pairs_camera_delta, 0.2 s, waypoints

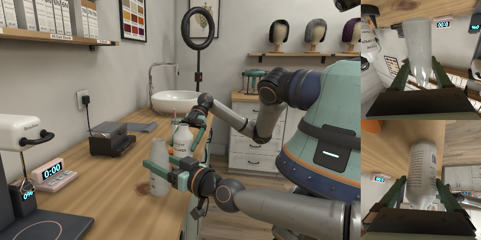R 7 94 848, -42 76 -49, 85 14 -51, 80. L -64 108 617, -72 -20 66, -69 20 -70, 52. Camera 411, 1 -96 -27

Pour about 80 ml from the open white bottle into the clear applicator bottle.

R: position x=-5 y=+11 z=-6 rotation rx=+0.0 ry=+0.1 rz=+0.1 | L: position x=+0 y=+0 z=+0 rotation rx=+0.0 ry=+0.1 rz=+0.1 grip=-6
